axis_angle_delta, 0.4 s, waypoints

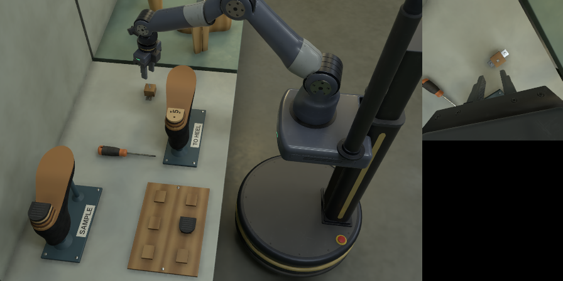R 664 -88 936, 10 0 -100, -35 -93 -4, 35. Base. Camera 291 1036 2067, 7 -60 -80, -99 -13 0

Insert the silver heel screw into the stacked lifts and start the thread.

position: 1.0 -2.2 -6.1; rotation: 0.01 0.85 -0.53 6.5
